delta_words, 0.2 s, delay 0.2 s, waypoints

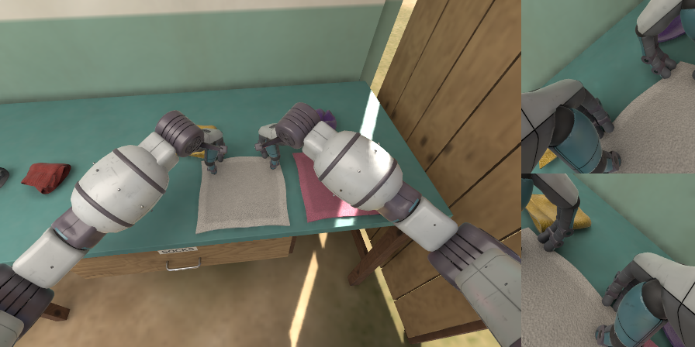R 31 629 561, 1 100 -2, -34 3 94, 33, tips 21 31 153, 30 84 154, 6 85 154. L -146 628 541, 1 100 -3, -14 -3 -99, 33, tips 21 -31 153, 30 -85 155, 6 -84 154. Base. Head -6 52. Camera 1451, 0 78 62, 100 0 0

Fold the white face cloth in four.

R down 3 near 2 tipaway 0 close 7t500504500i500496500m500495501 L down 4 tipleft 1 close 7t500495500i501504500m500503500 B500500500 E500500
